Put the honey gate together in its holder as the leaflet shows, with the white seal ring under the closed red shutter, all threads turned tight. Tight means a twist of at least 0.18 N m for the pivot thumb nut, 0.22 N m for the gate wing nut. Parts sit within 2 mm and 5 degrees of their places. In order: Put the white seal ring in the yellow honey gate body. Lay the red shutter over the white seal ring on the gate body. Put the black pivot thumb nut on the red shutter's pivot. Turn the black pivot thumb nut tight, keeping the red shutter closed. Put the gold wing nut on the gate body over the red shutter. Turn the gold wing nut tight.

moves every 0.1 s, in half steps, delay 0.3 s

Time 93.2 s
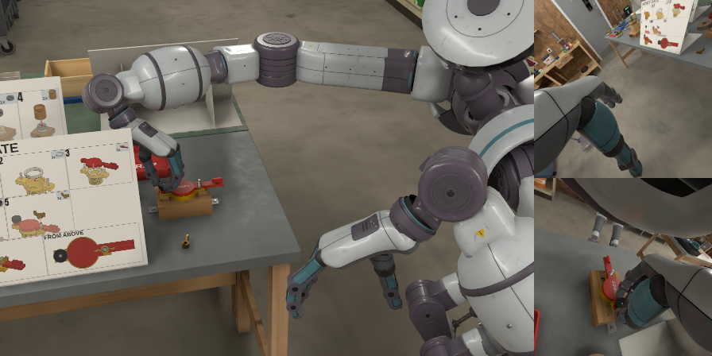C533 R439712568503600500592497461018t521538653i534577654m509577654e508657624 L528667420501600501600499500119t521514652i530370654m506370654e625689374

R500500500500532500500e509500536
R500500502498566500500
R500498506498586500500t502523492i498489496m499488495e537506609
R500498506498588500500t503526491i497488496m499486494
R502498502498588500500t503529489i497486495m499484493e549500613
R502498502496588500500t503530489i497485495
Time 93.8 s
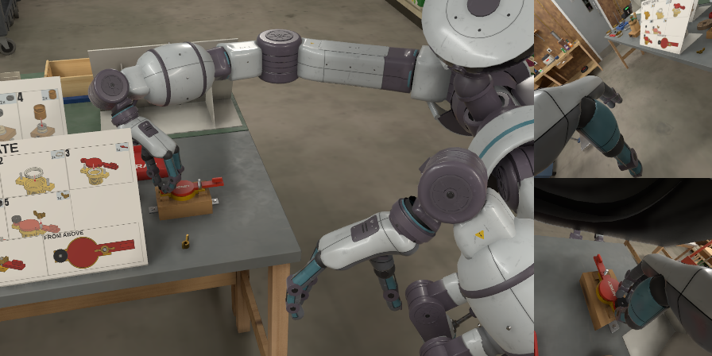C533 R439712568503600499577497437017t522539652i534576654m509576654e509658631 L528667420500600501600500500119t521514652i530370654m506370654e625689374

R502498502496588500500e554488603
R502498502496586500500
R502496502496574502500
R502498500496560502500e539476555
R502498500498550502500
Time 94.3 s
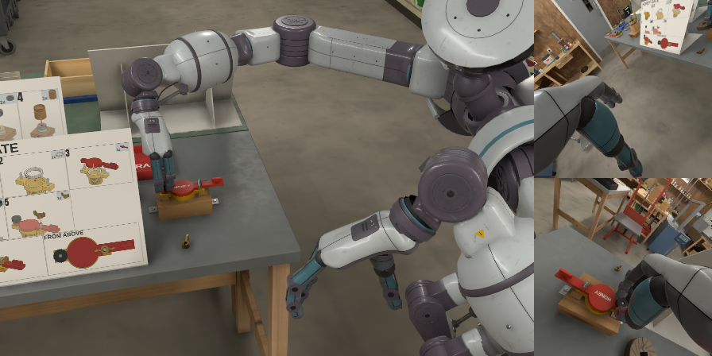C533 R439712569502600498513498401016t522539652i533576654m508576654e520657656 L528667420500600501600500500119t521514652i530370654m506370654e624689374

R502498500498548502500
R502498500498548502500
R500498500498546500500
R502498500498546500500e516456514
R502498500500548500500
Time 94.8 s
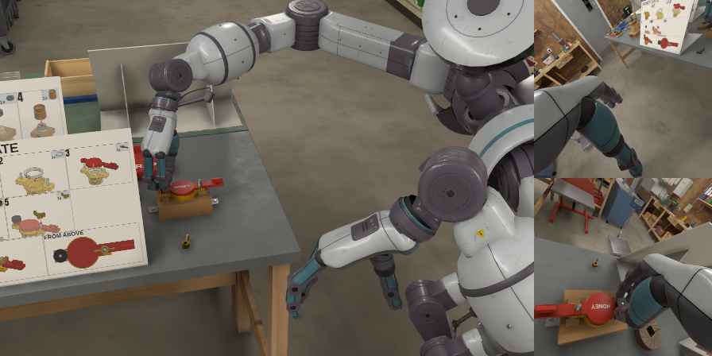C533 R439712569499600497464497407016t522539653i533576654m508576654e529651669 L528667420501600501600499500119t521514652i530370654m506370654e625689374

R502498498500548502500t502527490i498487495m500486494
R502498498500546500500t503530488i498485494m500484493
R502498498500546500500e504456492
R502498498500548500500t503527490i498488496m499485494
R502500498500548500500t504530488i497487495m499484493
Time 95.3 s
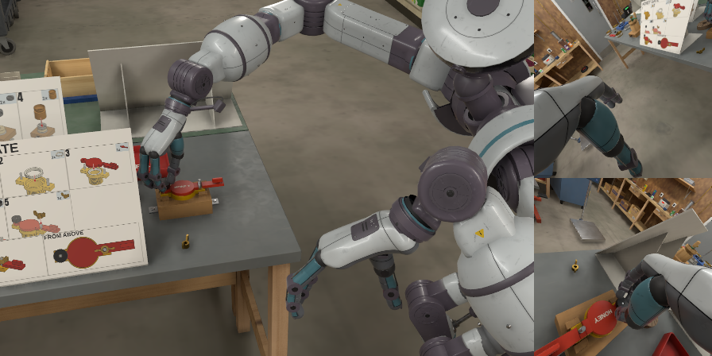C533 R439712569498600497430497429016t521539652i533575654m509576654e533640672 L528667420501600501600499500119t521514652i530370654m506370654e625689374

R502500498502548500500
R500500498502548500500e487482478
R500500498502548500500t506530488
R500500498502548500500e483484472
R502502498502548498500
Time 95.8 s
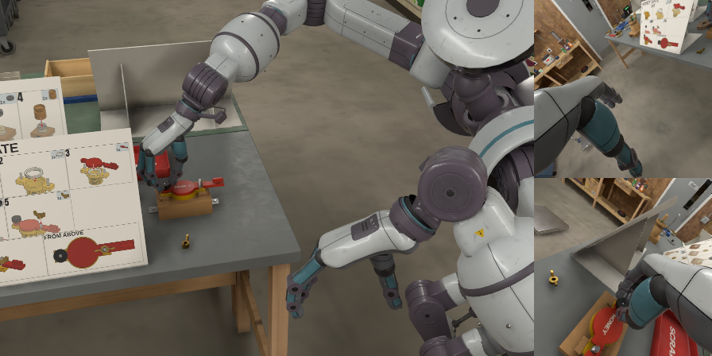C533 R439712568497600498407496463016t519539652i534575654m509577655e534633670 L528667420501600501600499500119t521514652i530370654m506370654e624689374

R502500498502548498500e479484464
R500500500500548498500t509530489m498482492
R500500500502550500500
R502502500502550498500e473488453
R500502498502548498500
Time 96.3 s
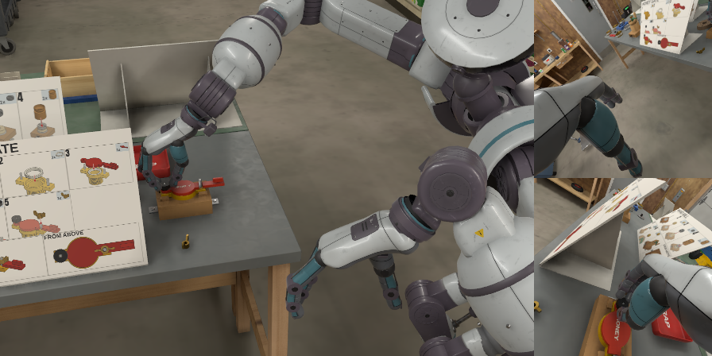C533 R439712568496600499400496503016t517540652i534574654m510578655e530629664 L528667420501600500600499500119t521514652i530370654m506370654e624689374

R500500500502546498500
R502502500502538500500t512529489m500482492
R502500500502526500500
R502500500502518498500e489490474
R502500500500516498500
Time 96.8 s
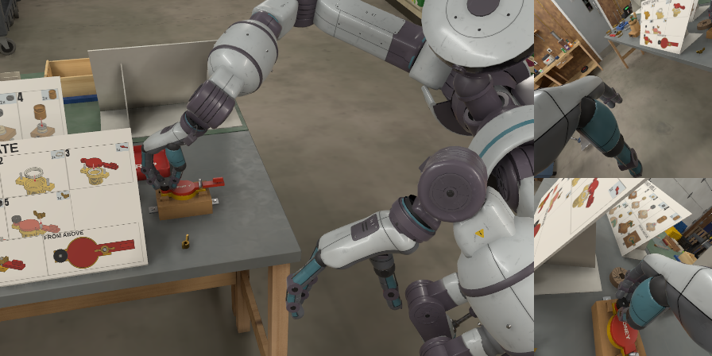C533 R439712568497600500409497542015t516541652i534574653m508577655e524627654 L528667420501600501600499500119t521514652i530370654m506370654e625689374

R502500500500518498500t514529489i497487495m498481492
R502502500500518500500
R500500500500498500500
Rt515529489
hold
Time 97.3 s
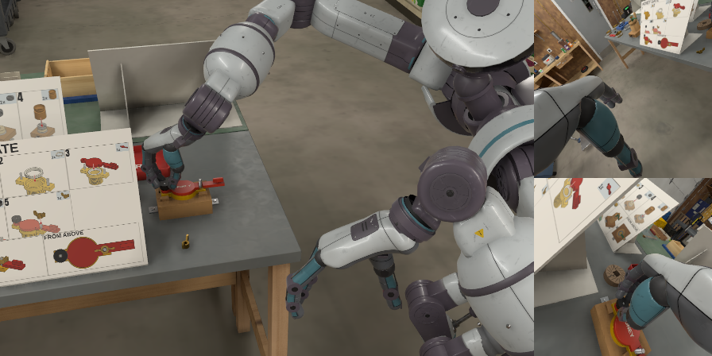C533 R439712568497600501417497555015t516541652i534574653m509578655e521626649 L528667420501600501600499500119t521514652i530370654m506370654e625689374

hold
hold
R502500500500496500500t512524492i497489496m500485494
R504498500502492500500t505509498i499496499m500494498
Rt499500500i500501500m499500500
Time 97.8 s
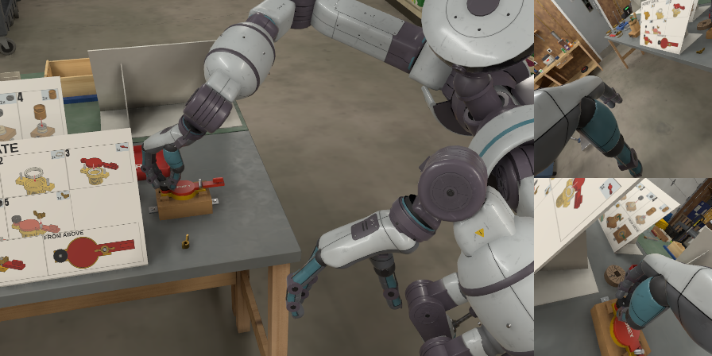C533 R439712568497600501415497552015t517540652i534574653m508577655e521627649 L528667420501600501600499500119t521514652i530370654m506370654e625689374

R502496500500498498500t499499500m500501500
R502478500e506482500
R502456502t501499500i499500500m500500499
R502446500t501498500i500502500m500502500
R500456500t502494500i500507500m500506499
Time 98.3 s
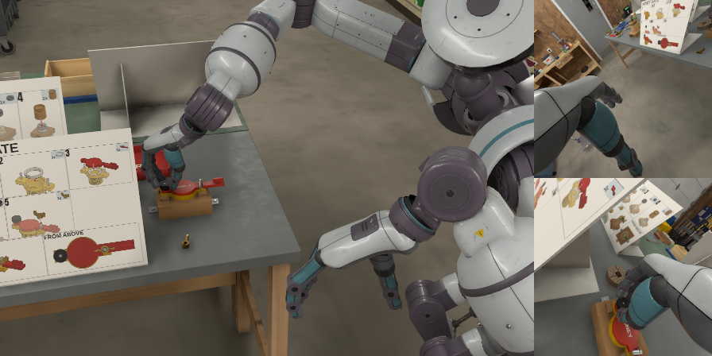C533 R439711568497600502412497548019t517539652i535576654m507579655e522627650 L528667420501600501600499500119t521514652i530370654m506370654e625689374

R498476498t502492501i500509501m501507500
Rt503494501
R500502500
Ri500502500m501501500
Rt501499500
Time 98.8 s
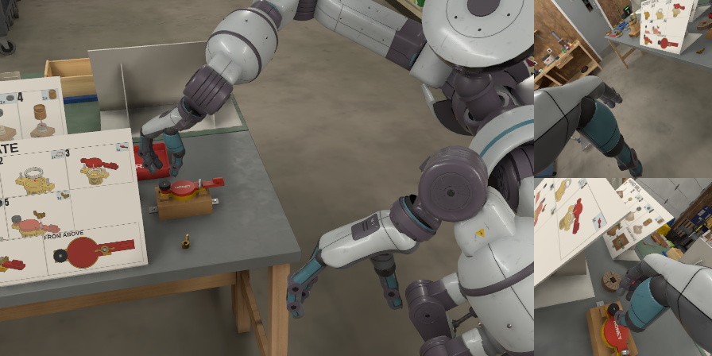C533 R440701568497600501413497549031t519532653i534583654m508585654e524622651 L528667420500600501600500500119t521514652i530370654m506370654e625689374

Rt501498500i500503500m500499499
Rt500489502i497513503m499489493
Rt500474502i496528502m498474473
Rt501467501i492533500m499472454
Rt501468497i491529496m501482453
Rt500479496i492517496m501495470
Ri495508497m501497487
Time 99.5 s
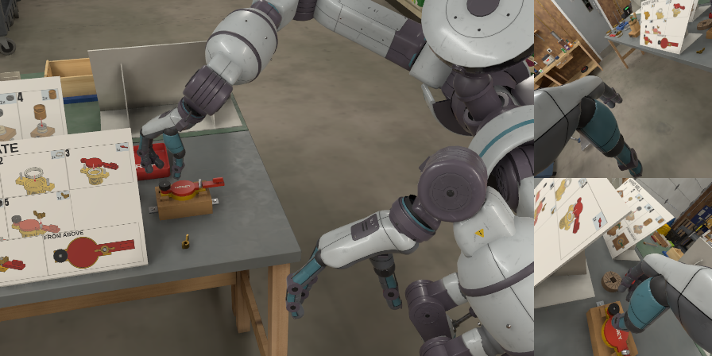C533 R440702568497600501413497549046t521520655i532599657m507573645e524622651 L528667420501600501600499500119t521514652i530370654m506370654e625689374

Rm500499492
hold
R504496494t500508501i500497501
R510486486500498502500t500511501i500493502
R517490472502498502500t500513501i500490502
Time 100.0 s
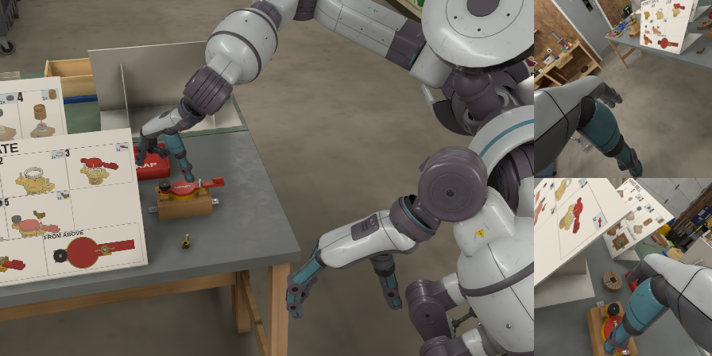C533 R440702568497600501413497549085t521487652i522629653m508554596e524622651 L528667420501600501600499500119t521514652i530370654m506370654e625689374

R523504461502498502500t500511500i500490501e489492474
R527522453502498502500t500511500i500490500e485498470
R529528453500496502500t500511500i500490500e485504472
R529530453500496502500t500511500i500490500e483506468
R529528455502496502500t500512500i500490500
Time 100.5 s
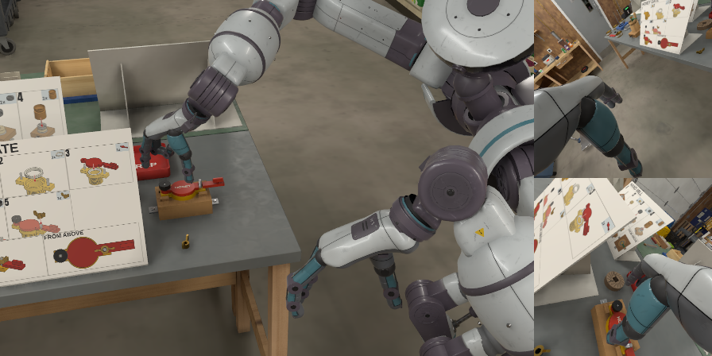C533 R443701563496600502412496548066t521500653i522619655m508555593e523621648 L528667420501600500600499500119t521514652i530370654m506370654e625689374

R529526453t500511500i500489500
R531528451502498502500t500510500i500489500
R529526451500498502500t500509500i500489500
R529528451500496502500t500508500i500489500e485504464
R527526457t500508500i501489500
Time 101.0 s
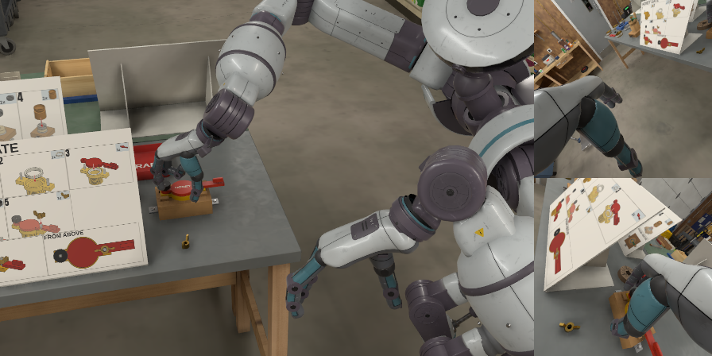C533 R450708552494600503411493545041t521517653i522603655m508555593e519622640 L528667420501600500600499500119t521514652i530370654m506370654e625689374

R525524459502496502500t500509500i501489500
R519518470t500509500i501489500
Rt500509500i500494500
Rt500503500i500494500
Rt500503500
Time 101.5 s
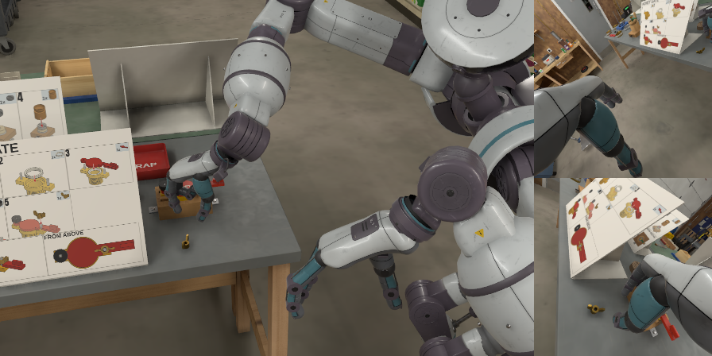C533 R457714540492600504410491543020t521530653i523587655m508555593e515624632 L528667420501600501600499500119t521514652i530370654m506370654e624689374

Ri501495499
R498502498t500501500i500499500
R486514492500496500500t500501500
R476528487500492500500
R478540489e490522488
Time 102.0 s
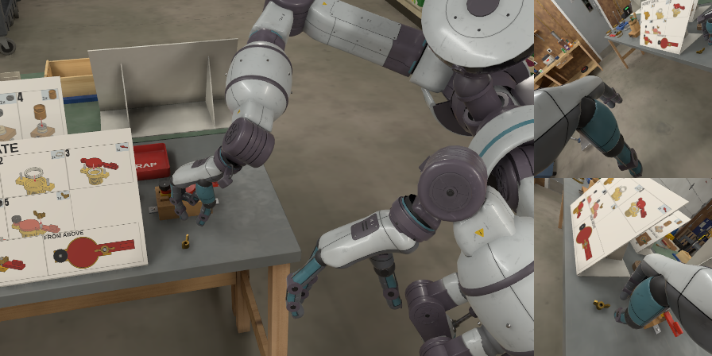C533 R458715538492600504410491542008t521537653i523577655m508555593e514625630 L528667420501600501600499500119t521514652i530370654m506370654e624689374

R488546494498496500500e492520492
R496540498e494518496
R498528500
R500516500
hold
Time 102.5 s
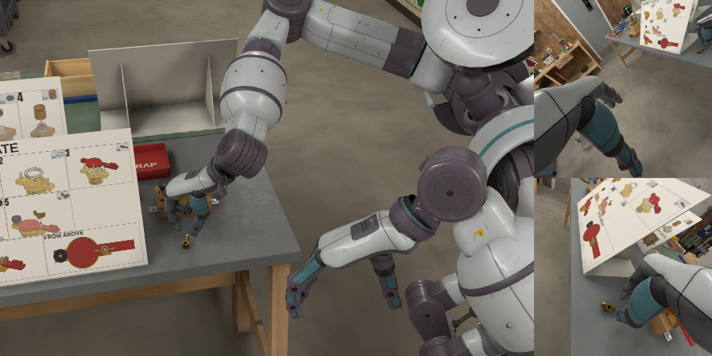C533 R454722536492600504408491538007t521538653i523578655m508555593e513629628 L528667420501600501600499500119t521514652i530370654m506370654e625689374

hold
hold
hold
R500502500
R500506500
R500508500
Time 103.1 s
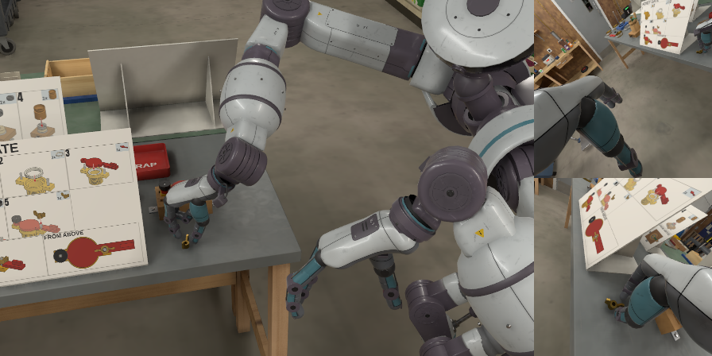C533 R454726536492600503408491538007t521538653i523578655m508555593e512631627 L528667420501600501600500500119t521514652i530370654m506370654e625689374

R500500500
hold
hold
hold
hold
hold
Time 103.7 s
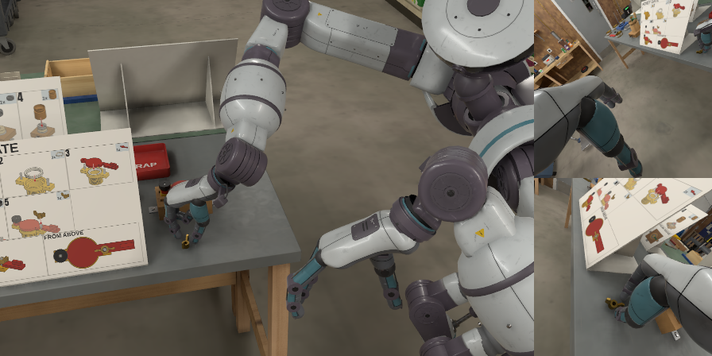C533 R454726536492600503408491538007t521539653i523578655m508555593e512631628 L528667420501600501600499500119t521514652i530370654m506370654e625689374

hold
R500498500
R500494500t500502500i500497500
Rt500505500i501494500
Rt500505500i501494500
Rt500505500i501493500
Rt500505500i501494500
Rt500505500i501494500
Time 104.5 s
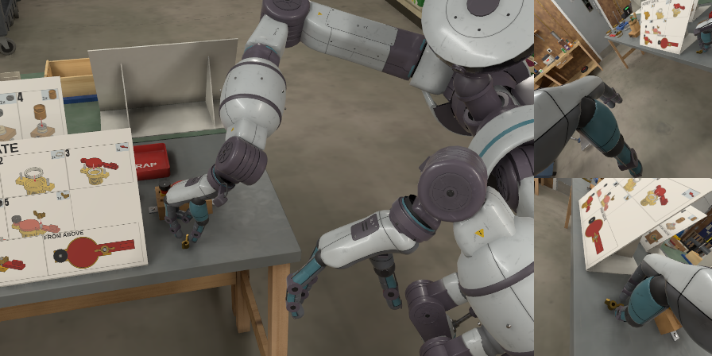C533 R454726536492600503408491538004t521540653i524575655m508555593e512631628 L528667420501600501600499500119t521514652i530370654m506370654e625689374

Rt500505500i500495500
Rt500503499i500495498
Rt501509497i502489496m500500497
Rt502515494i503483493m501499496
Rt502517493i503482493
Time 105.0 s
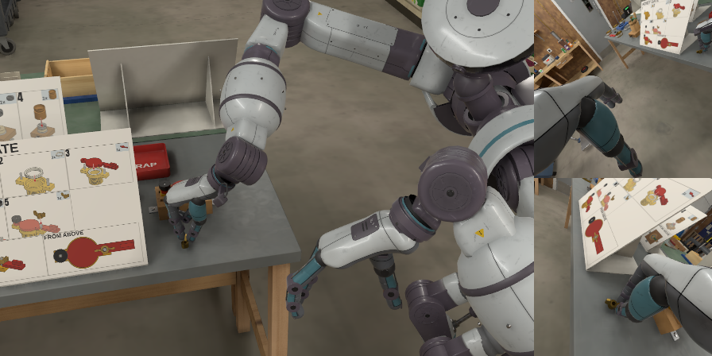C533 R454726536492600503408491538000t521546654i525568656m508555593e512631628 L528667420501600501600499500119t521514652i530370654m506370654e625689374

Rt502517494i503482493m500500496
R500486502m500500496
R500460502m500500496
R500440514500488500500m500500496e519466530
R501436534500466500500e536462571
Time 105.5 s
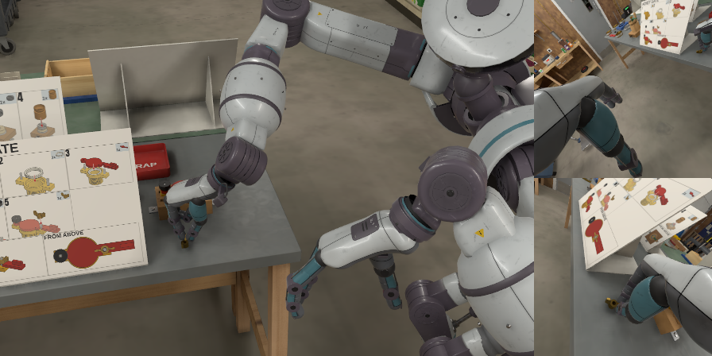C533 R454726536492600503408491538000t521548653i525566655m509554587e512631628 L528667420501600501600499500119t521514652i530370654m506370654e625689374

R501448558500448500500m500500496e553470615
R502462572498438500500e563488633
R502474576498434500500m500501497e569500632
R502480574498432500500e575508630
R502478572498432500500e577510618
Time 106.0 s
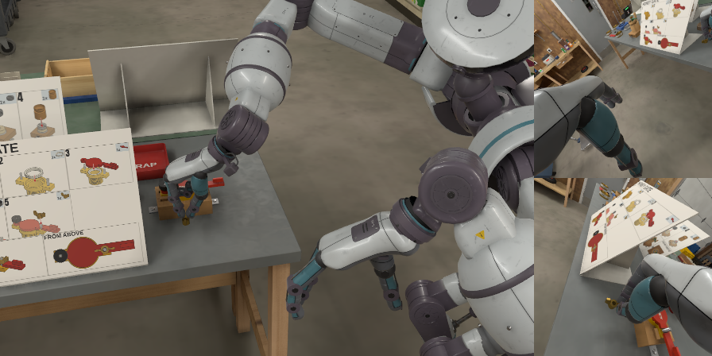C533 R454713544491600502401491515000t521548653i525566655m509554582e518624640 L528667420500600501600500500119t521514652i530370654m506370654e625689374

R502478572498432500500e574506600
R500480568498438500500
R499482562498444500500
R497484554498450500500
R497486548498456500500
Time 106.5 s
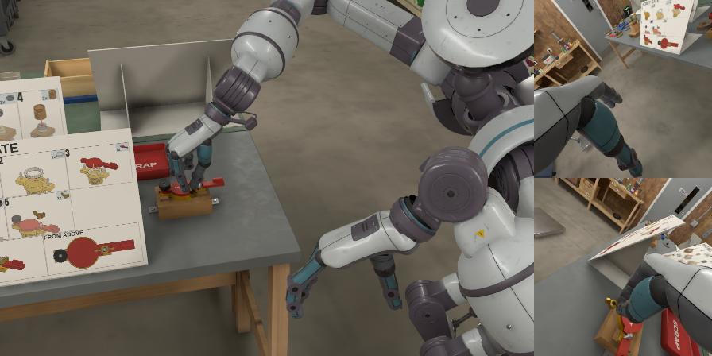C533 R454707561492600498410492458000t521548653i525566655m509555580e536624669 L528667420500600501600500500119t521514652i530370654m506370654e625689374

R497488544498462498500
R499492530498472498500e515524522
Re506512510
hold
hold
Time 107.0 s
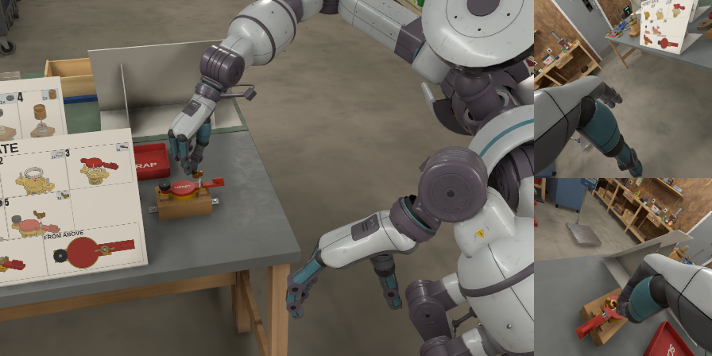C533 R454704574493600494432491427000t521548653i525566655m509555580e546629682 L528667420500600501600500500119t521514652i530370654m506370654e625689374

hold
hold
R504504502
R506508502
R508510502
R506510500
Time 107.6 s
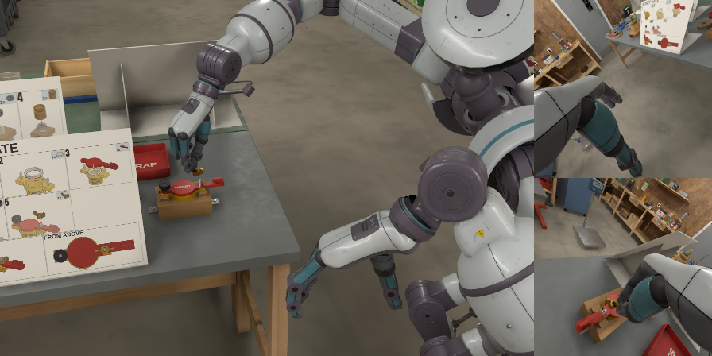C533 R454704574494600494435491425000t521548653i525566655m509555580e546630683 L528667420501600501600499500119t521514652i530370654m506370654e625689374

R506512500
R504514500
R502512502
R500510500
R500506500
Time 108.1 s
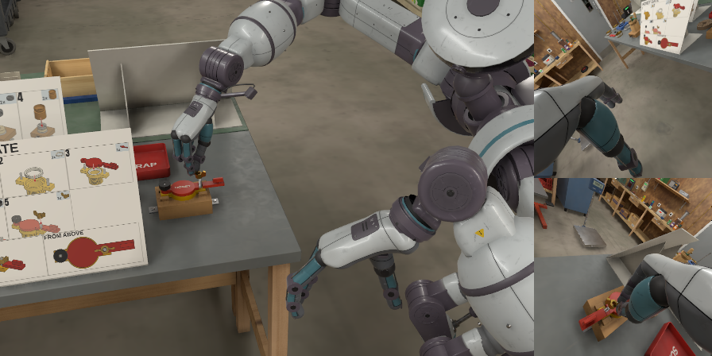C533 R456706575494600494435491425000t521548653i525566655m509555580e547631684 L528667420501600501600499500119t521514652i530370654m506370654e625689374

R500506500
R500506500e500494498
R500506500
R500504500
R500504500
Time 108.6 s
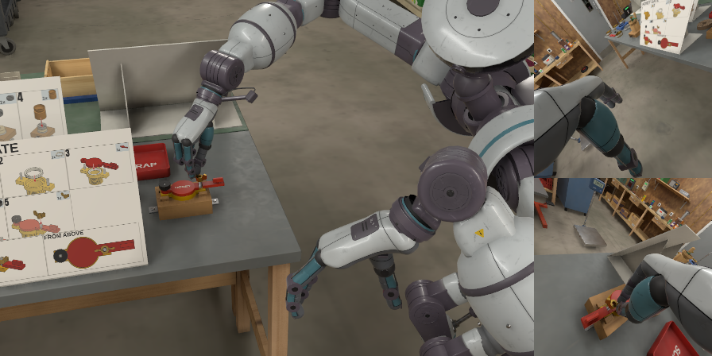C533 R456708575494600494435492425000t521548653i525566655m509555580e547632684 L528667420501600501600499500119t521514652i530370654m506370654e625689374

R500506500
R500506500
R500506500
R500504500
R500506500t504517494m500501499
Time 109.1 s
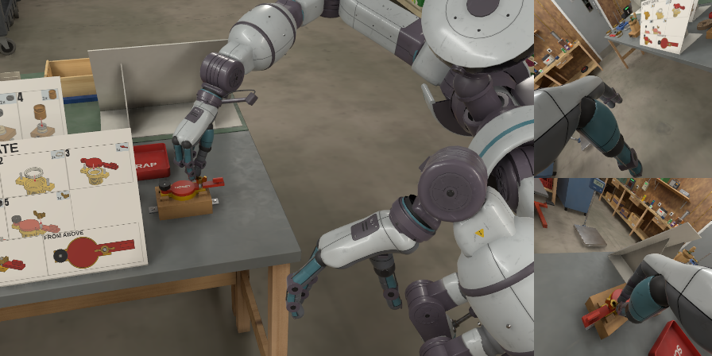C533 R456710575494600494435492425000t521548653i525566655m509555580e547632684 L528667420501600501600499500119t521514652i530370654m506370654e624689374

hold
R500500500
hold
hold
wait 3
R502500500500506500500t502513496i502487496e502506504
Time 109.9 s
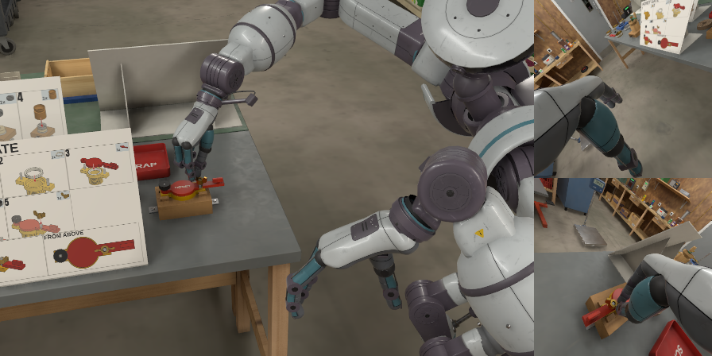C533 R456710575494600494435491425000t522548653i525566655m509556579e547632684 L528667420501600501600499500119t521514652i530370654m506370654e624689374

R502500498498512500500t501504499i501496499e502508504
R502502498500516500500t500499500i500500499
R504502496502516498500i500501500e498500498
R508502490504514496500t501499500
R512502488504516494500i500501500
R512500486504524494500t503497500i500503499
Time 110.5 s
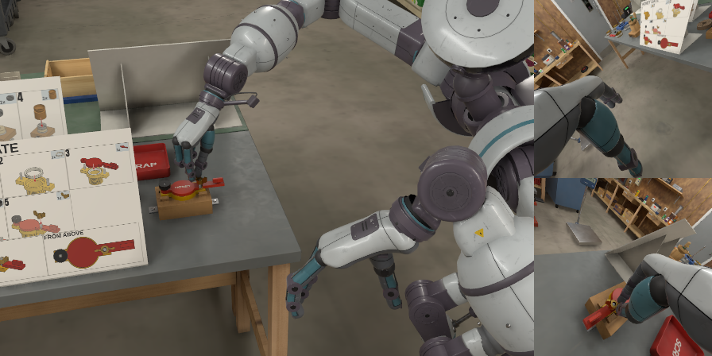C533 R456710575494600494429491430000t521546653i525567655m509556579e547633684 L528667420501600501600499500119t521514652i530370654m506370654e624689374

R512502488502536496500t504499500i500501499m500500501
R510504490502554498500t506496500i499504499e484522492
R508504494502570498500t508495500i499505500m500501504e476560497
R502506498500582498500t509495501m500498508e462566481
R496506500500594500500t506497501m500496507
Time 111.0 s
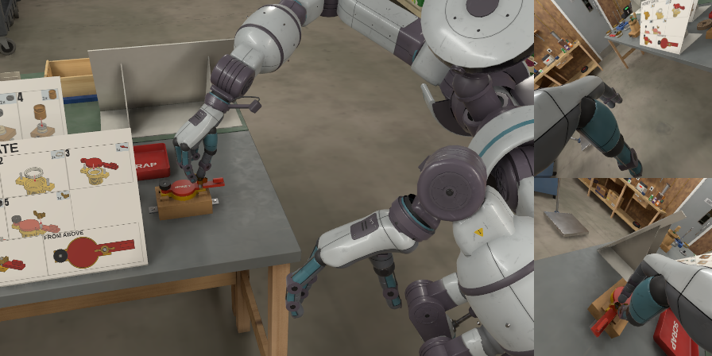C533 R458710573497600497415496448000t516544652i525569654m509556579e545630682 L528667420501600500600499500119t521514652i530370654m506370654e624689374

R498502498502602500500m500498508
R500500496504604500500t502501500m500500506e428484412
R500500496504604500500e426474396
R498500498504606498500t501503499i500501500m500501503e429470390
R498500498504606498500t499507498i500496499m500501500e435474389
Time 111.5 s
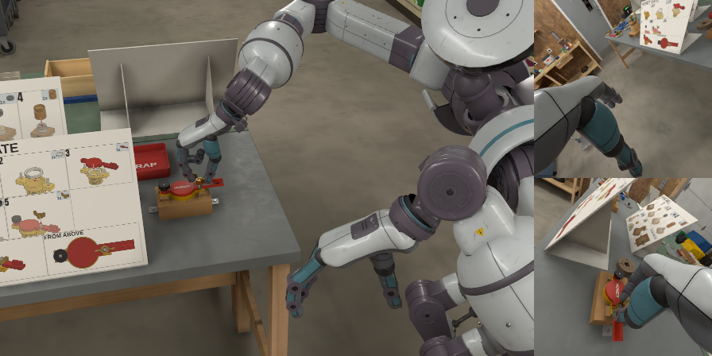C533 R459711573497600499402497522007t523536654i524574654m509553589e536640675 L528667420501600500600499500119t521514652i530370654m506370654e624689374

R500502498506604498500t499512497i501492498m500500496e447442381
R498500498506586498500t500514497i502490497e465422393
R498496498506550498500m500500496
Rm500500496
Rt503510497i501490497m500500496
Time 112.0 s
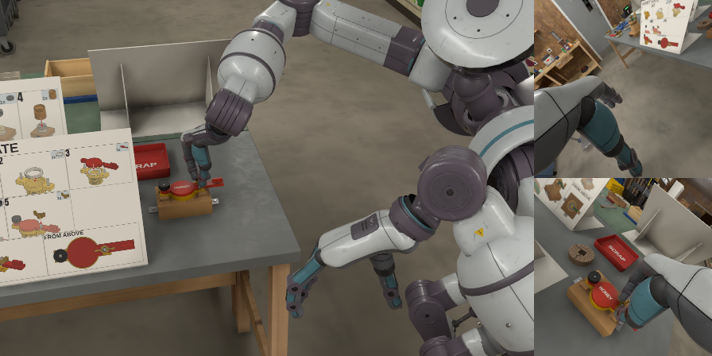C533 R459711573497600501455497589003t521540653i524573654m509555590e521633651 L528667420501600500600499500119t521514652i530370654m506370654e624689374

R500500502500500500500t503507498i501493498m500500496
Rt503503499i500497499m500500496
Rt502502499i500498499
R500498500500496500500t502502500
R498492502500460500500t500501500i500499500m500500501e519486530
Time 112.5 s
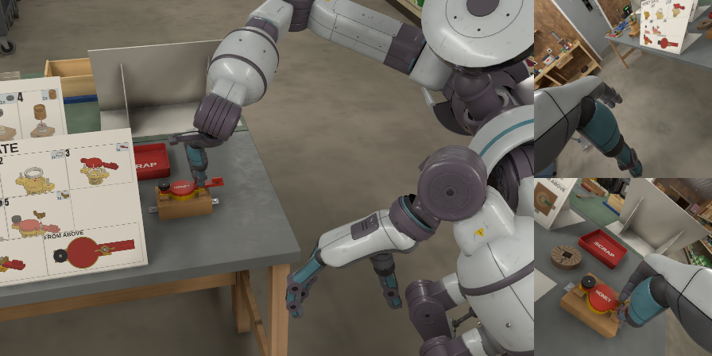C533 R459711573498600503468496595002t521541653i524573654m509555584e518626642 L528667420501600500600499500119t521514652i530370654m506370654e624689374

R500486502500416500500i501500500m500500502e542476567
R502480502498388500500t500500499e560482599
R504480502498382502500t500499500i500502500e571496614
R502482502496382502500t500497500i499504500m500499504e579508620
R500482500496384502500m500500503e579520612
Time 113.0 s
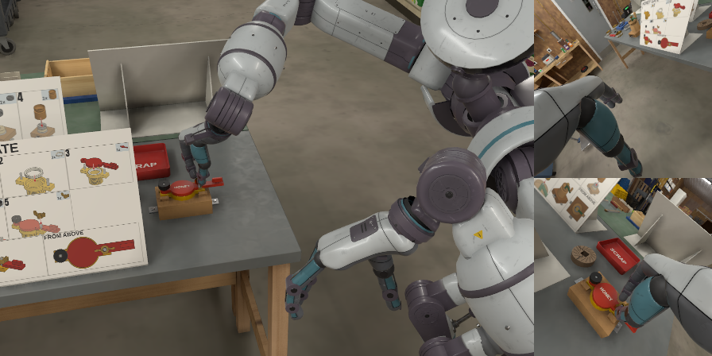C533 R459709573498600504436496577003t521541653i525573654m509555583e522624648 L528667420501600501600499500119t521514652i530370654m506370654e624689374

R498486500496394502500e570528596
R500492500496408502500i499502501m500500503e558518571
R500496500496416500500m500500503e547508553
R500498500496424500500
R498498502494432500500m500500503e523516527
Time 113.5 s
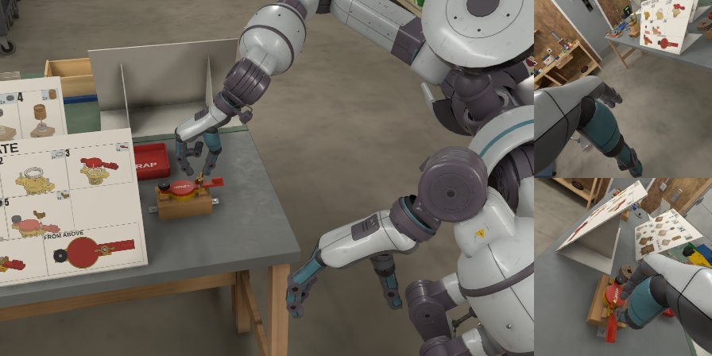C533 R459705572497600501400497491007t521538653i524577654m509554587e539625673 L528667420500600501600500500119t521514652i530370654m506370654e624689374

R498500502496436500500m500500503
R496498500496438500500e502546518
R496500498496438500500m500500502e492582518
R498502502496438500500e486600514
R498502502498436500500
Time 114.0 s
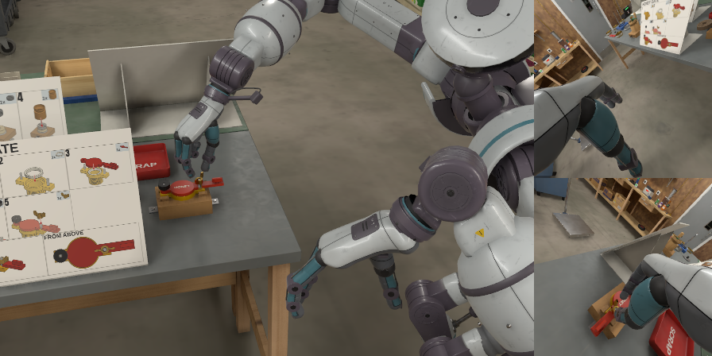C533 R459705572497600499424497435008t521538653i523579655m509554591e546628681 L528667420500600501600500500119t521514652i530370654m506370654e624689374

R500500502498432498500
R500500498500424498500
R500502498500418498500
R498508498500408498500e441538439
R498516498500398498500e428534420
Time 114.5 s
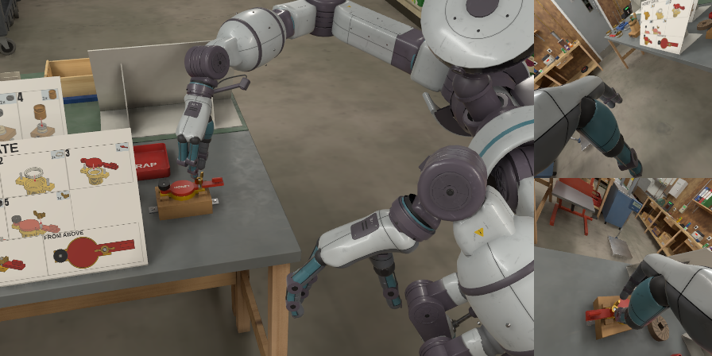C533 R459705573499600497470496405008t521538653i523579655m509554593e542646683 L528667420500600500600500500119t521514652i530370654m506370654e624689374

R500524496500388498500e422528402
R502534496502384498500e419526390
R500524496502430498500t500502501i501496500
R500514498504516498500t500500501i500497499
R500502504504588498500t500504499i501493498m500500498e552492575
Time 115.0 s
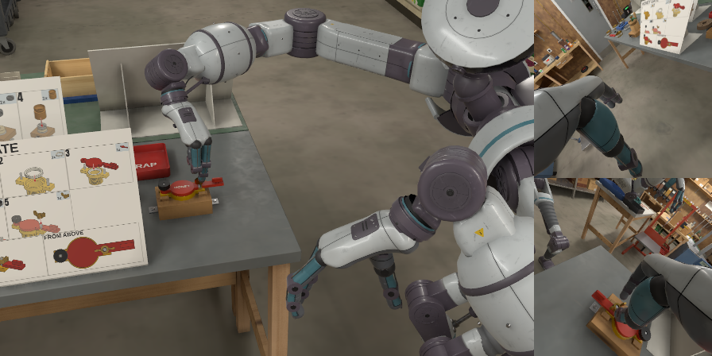C533 R459708572501600496553496415008t521538653i523579655m509554593e528656668 L528667420501600500600499500119t521514652i530370654m506370654e624689374

R504498506500616498500t500502500i500498500m499500500
R502496504498612500500t500504499i500499500e578474594
R500498500496600500500t501507499i501494499m500500498
R500500498496590500500t502510497i502489496m501500496e557458557
R502500498496580500500i501491497
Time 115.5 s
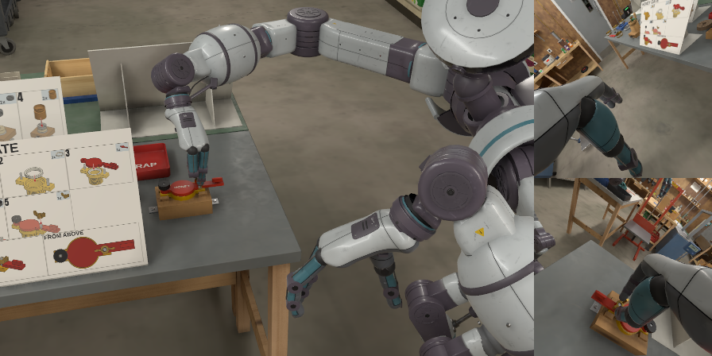C533 R459711573501600498519498402004t521540653i524575655m508554592e530656671 L528666420500600501600500500119t521514652i530370654m506370654e624689374

R502498498496570502500t501509498i501493498m500500496
R502502498498566502500t501509498m500500496
R500502498498564502500t502510497i501494498m500500496e518458510
R500504498500564500500t502508498i500496499m500500496e510474506
R502504498500562500500t503505499i500499500m500500496e500504502
